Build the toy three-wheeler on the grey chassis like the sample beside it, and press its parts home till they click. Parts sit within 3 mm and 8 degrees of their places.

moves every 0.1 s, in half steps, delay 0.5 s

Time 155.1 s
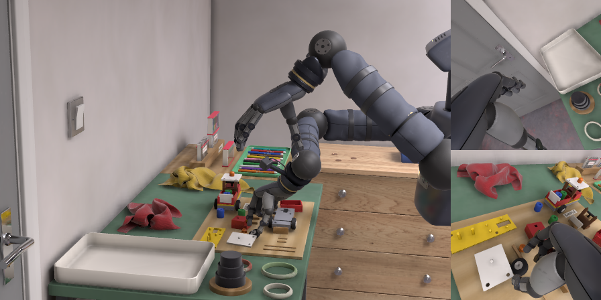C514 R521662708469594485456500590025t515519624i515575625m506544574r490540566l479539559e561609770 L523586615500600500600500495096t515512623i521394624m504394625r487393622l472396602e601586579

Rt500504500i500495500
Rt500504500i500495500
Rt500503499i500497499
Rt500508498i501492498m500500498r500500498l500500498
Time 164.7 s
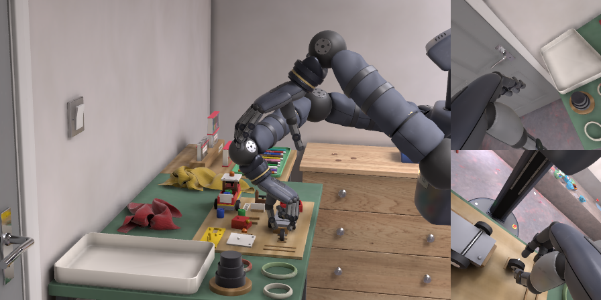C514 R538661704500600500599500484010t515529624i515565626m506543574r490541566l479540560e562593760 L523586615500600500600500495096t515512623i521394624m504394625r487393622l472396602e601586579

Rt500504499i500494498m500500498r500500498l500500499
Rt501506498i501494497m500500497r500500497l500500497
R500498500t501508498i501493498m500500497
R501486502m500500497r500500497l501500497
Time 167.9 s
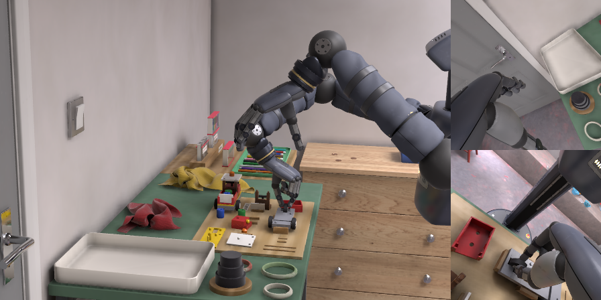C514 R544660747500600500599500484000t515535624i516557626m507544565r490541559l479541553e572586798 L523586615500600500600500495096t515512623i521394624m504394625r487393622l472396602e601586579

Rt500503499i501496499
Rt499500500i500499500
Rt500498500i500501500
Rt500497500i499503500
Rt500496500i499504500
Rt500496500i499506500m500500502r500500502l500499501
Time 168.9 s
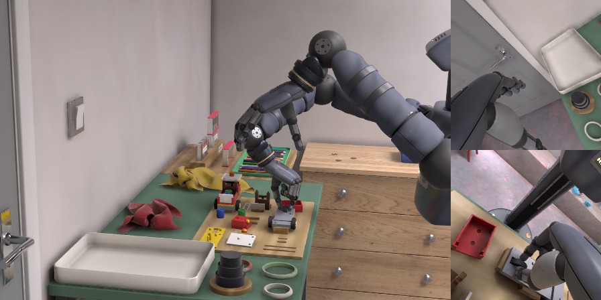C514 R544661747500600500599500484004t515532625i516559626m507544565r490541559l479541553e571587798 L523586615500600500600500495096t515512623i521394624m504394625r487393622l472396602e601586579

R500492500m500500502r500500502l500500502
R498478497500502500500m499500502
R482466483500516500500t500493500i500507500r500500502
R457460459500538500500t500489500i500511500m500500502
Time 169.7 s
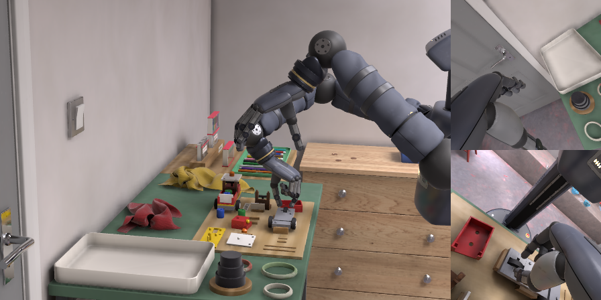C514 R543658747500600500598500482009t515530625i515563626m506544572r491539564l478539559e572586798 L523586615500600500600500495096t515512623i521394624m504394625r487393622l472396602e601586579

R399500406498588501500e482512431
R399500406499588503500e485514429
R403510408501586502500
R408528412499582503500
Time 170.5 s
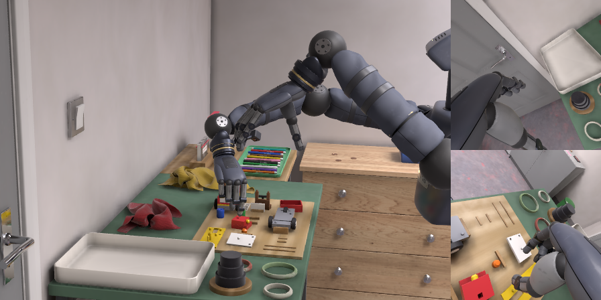C514 R506653711501600500526500403024t515519625i515574626m506543574r490540566l478539559e563591773 L523586615500600500600500495096t515512623i521394624m504394625r487393622l472396602e601586579

hold
hold
hold
R499506503
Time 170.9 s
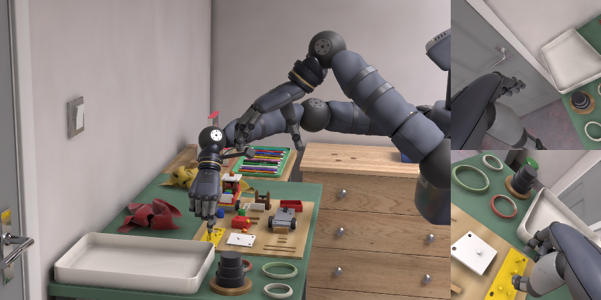C514 R492660698501600500485500401024t515519625i515574626m506543574r490540566l478539559e561599759 L523586615500600500600500495096t515512623i521394624m504394625r487393622l472396602e601586579

R499510503
R499520503e498518501
R500528500t500505500i499494500e499528503
R500524500t500506500i499493500e500526504
R500514500t500506500i500493500
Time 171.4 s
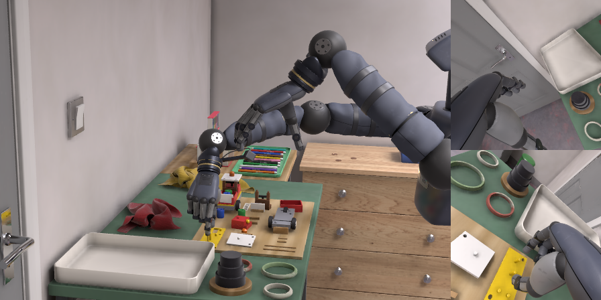C514 R492660698500600500483500401024t515519625i515574626m506543574r490540566l478539559e561601758 L523586615500600500600500495096t515512623i521394624m504394625r487393622l472396602e601586579

R501506502t500505500i501492500
Rt500501500i500496499
Rt501505499i501492498m500500499r500500499
Rt501507498i501491497m500500497r500500497l501500497
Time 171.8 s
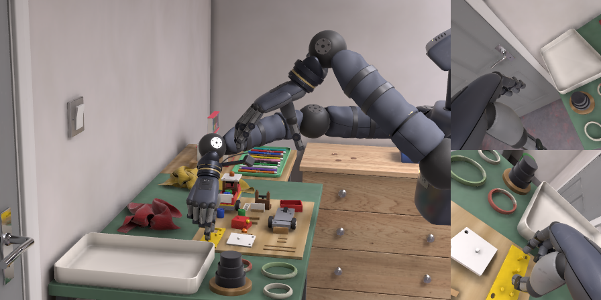C514 R491664698500600500483500401023t515520625i515573626m506543574r490540566l478539559e561604758 L523586615500600500600500494096t515512623i521394624m504394625r487393622l472396602e601586579

Rt501509498i501491498
Rm500500497r500500497
R500498500m500500497r500500497l500500498
R500486500m500500497l500500498
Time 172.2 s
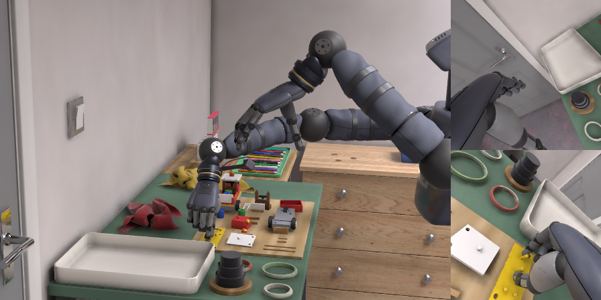C514 R491666698500600500483500401016t515525625i515568627m506543574r490540566l478539559e561606759 L523586615500600500600500495096t515512623i521394624m504394625r487393622l472396602e601586579

R503470501e498490511
R515444509m500500497r500501498l500501498
R531428518
R553440535
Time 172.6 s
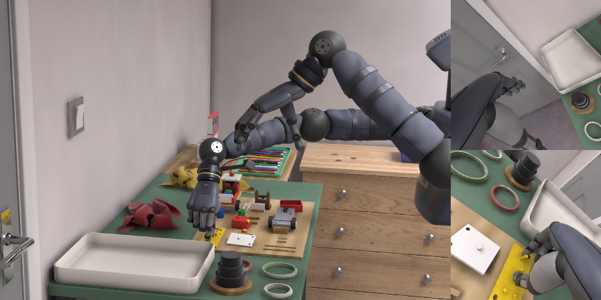C514 R491666698500600500483500401015t515525625i515566626m507543571r490540563l479539557e561606759 L523586615500600500600500495096t515512623i521394624m504394625r487393622l472396602e601586579

R574468545m500501498r500501499
R588486553
R598496556
R602500556
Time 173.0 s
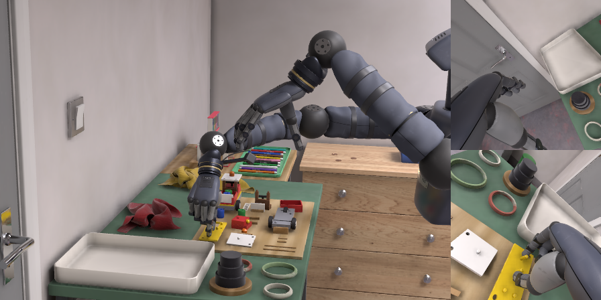C514 R493660699500600500483500401015t515524625i515566626m507543568r490540560l478540554e561603763 L523586615500600500600500494096t515512623i521394624m504394625r487393622l472396602e601586579

R603502557501500497500
R598508556
R591520553
R570526538
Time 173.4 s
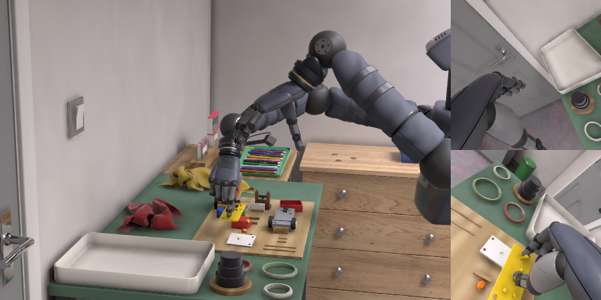C514 R507651708499600500483500402016t515524625i515566626m507544565r490541559l478541553e566590785 L523586615500600500600500494096t515512623i521394624m504394625r487393622l472396602e601586579

R541528523500500500500
R518520510
R506510501501500497500
hold
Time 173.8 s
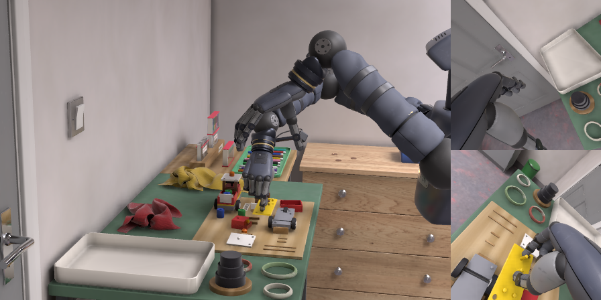C514 R529652720500600500482500402016t515524625i515566626m507544565r490541559l478541553e577583805 L523586615500600500600500494096t515512623i521394624m504394625r487393622l472396602e601586579

R500500500
hold
hold
R501502502500498500500
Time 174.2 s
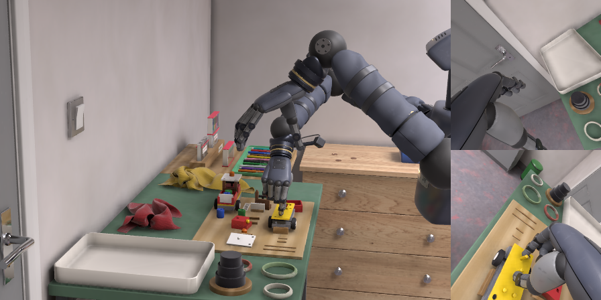C514 R539657726499600500482500402016t515524625i515566626m507544565r490541559l478541553e583583813 L523586615500600500600500495096t515512623i521394624m504394625r487393622l472396602e601586579

R503506501
R503508501
R500510500
R500508500
R500508500
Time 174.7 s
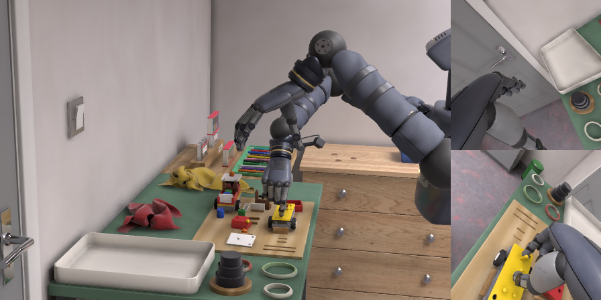C514 R540657726501600500482500402016t515524625i515566626m507544565r490541559l478541553e582583813 L523586615500600500600500495096t515512623i521394624m504394625r487393622l472396602e601586579

R500510500
R500512500
R501514502
R501516502
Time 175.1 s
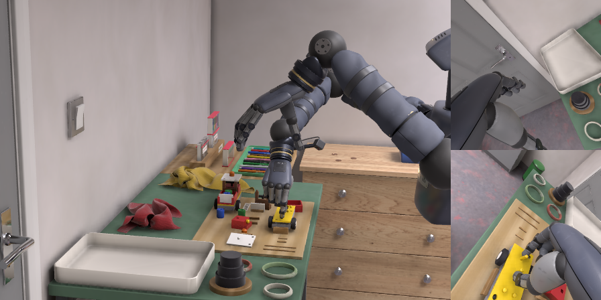C514 R540659726501600500483500401016t515524625i515566626m507544565r490541559l478541553e582584813 L523586615500600500600500495096t515512623i521394624m504394625r487393622l472396602e601586579

R501518502
R501520502
hold
hold
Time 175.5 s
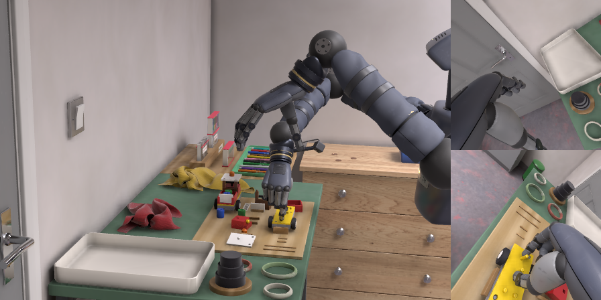C514 R540660726500600500483500401016t515525624i515566626m507544565r490541559l478541553e582585813 L523586615500600500600500495096t515512623i521394624m504394625r487393622l472396602e601586579

R501510502t500506499i501495499
R501502502t500501500i500499500
R501500502t500499500i500501500
Rt500497500i500502500
Rt500496500i500503500
Rt500496500i500504500
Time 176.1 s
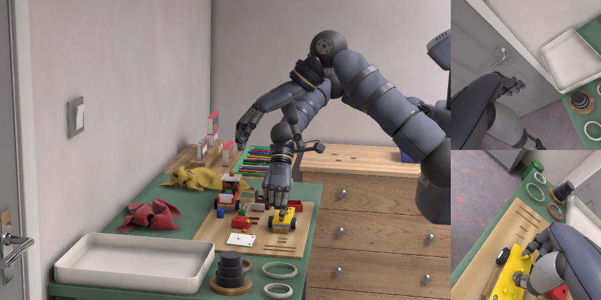C514 R540661726500600500483499401016t515524624i515565625m507544565r490541559l478541553e581585813 L524586615500600500600500494096t515512623i521394624m504394625r487393622l472396602e601586579

Rt500499500
Ri500503500
hold
R500498500i500502500
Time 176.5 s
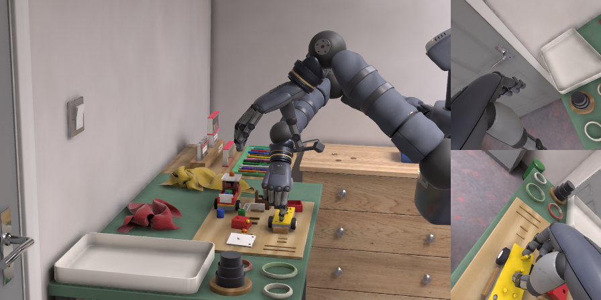C514 R540660726500600500483500401019t515522625i515567626m507544565r490541559l478541553e582585813 L523586615500600500600500495096t515512623i521394624m504394625r487393622l472396602e601586579

R500486500
R500472500i500502500m500500501r500500501l500500501
R500468500t500501500i500501500m500499505r500499503l500500502
R500472500m500500506r500498503
R500484500i500499500m500500506r500498503
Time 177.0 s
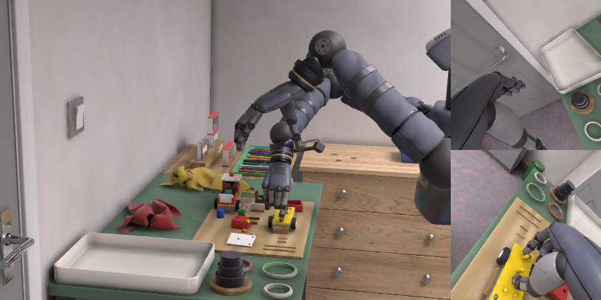C514 R540661726500600500483500401023t515520624i515571626m507544565r490541559l478541553e582585813 L523586615500600500600500495096t515512623i521394624m504394625r487393622l472396602e601586579

Rm499500504r500500502l500500502
Rm499500503r500500502
Rr500500502
Rm500500501r500500502l500500501
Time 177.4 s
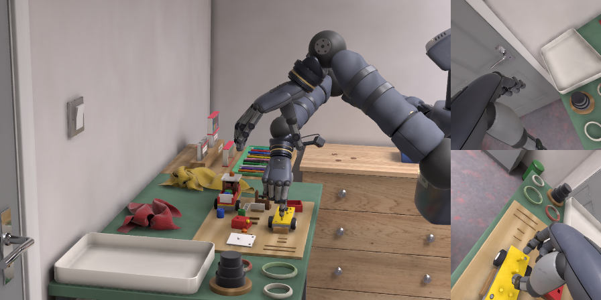C514 R540656726500600500483500401023t515520624i515573626m507544567r490541560l478541554e583583813 L523586615500600500600500495096t515512623i521394624m504394625r487393622l472396602e601586579

Rt500497501i501505501m500500505r500501502l501499502
Rt500487502i501516502m499502521
Rt500476500i503523500m499523542
Rt500472498i506525498m499555545l500499501
Rt500479497i505517497m501554529
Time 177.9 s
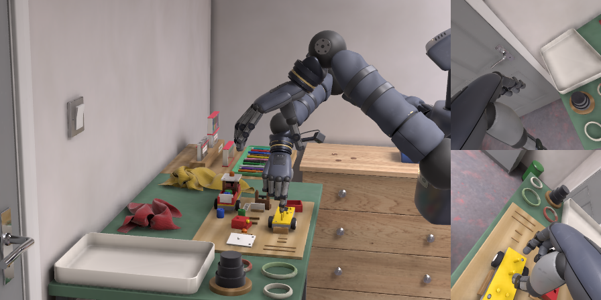C514 R540654726501600500483500401022t515521624i515573626m506544573r490539564l478541557e583582813 L523586615500600500600500495096t515512623i521394624m504394625r487393622l472396602e601586579

Ri505509498m501540508
Ri503503499m501517499
hold
R501498502501498502500t500503501i501496501m500495500
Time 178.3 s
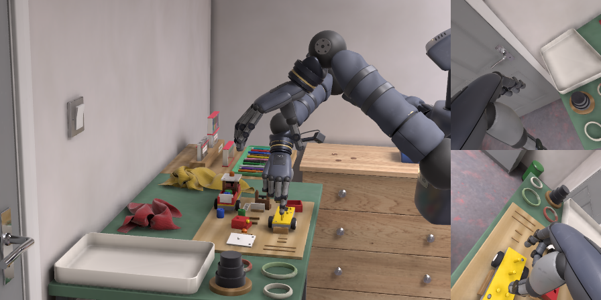C514 R540654726501600500483500401054t515504626i517592627m505554608r490540566l479540559e583582813 L523586615500600500600500495096t515512623i521394624m504394625r487393622l472396602e601586579

R499488506501494502500t500512501i500488500m500487500
R496478512500490500500t500516501i500489500m500487500
R494482528499476498500i500493499m500488500
R490492544500462500500t500511499i500491499m500488500
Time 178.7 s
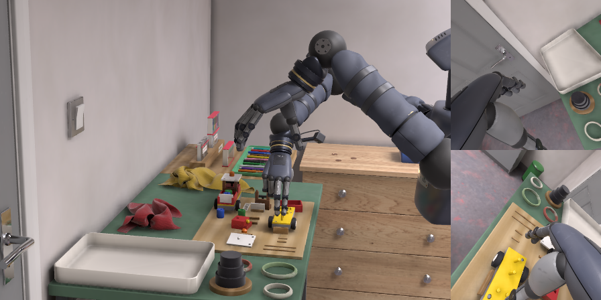C514 R540654726501600500483500401096t515488623i523605625m506605625r490540566l478539559e583582813 L523586615500600500600500495096t515512623i521394624m504394625r487393622l472396602e601586579

R487500554500454500500t500512500i500489500m500488500
R486500556500452500500t500507500i500489500m501495500
R486500556500450500500t500505500i500495500m501496500
R485500555500450500500i500499500m500499500
